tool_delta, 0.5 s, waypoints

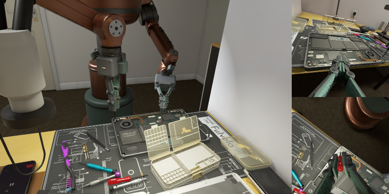R -105 334 593, 0 100 0, 37 0 93, 12. L 84 388 678, -11 33 -94, -99 0 11, 0. Camera 422, 1 45 89, 100 -3 0

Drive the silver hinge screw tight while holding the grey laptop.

R501497504500500546488 L496500500500499500500
